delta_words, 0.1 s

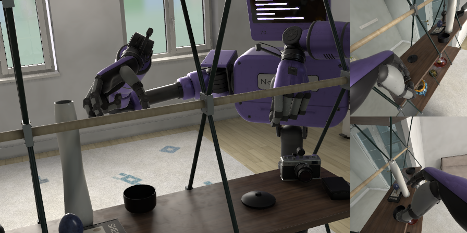R -203 447 1503, 27 64 -72, -94 0 -35, 136, tips 27 0 218, 41 163 220, 11 163 219, -17 70 116, -38 69 104. L 331 572 1651, -24 97 2, 11 0 99, 16, tips 29 -52 195, 30 -112 198, 11 -76 130, -17 -70 116, -37 -69 105. Camera 742, -2 30 95, 100 6 0

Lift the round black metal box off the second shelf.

R down 18 tipaway 0t500500500i500500500m500500500r500500500l500500500 L up 1 tipaway 0 open 1t500500500i500500500m500500501r500500499l501500500
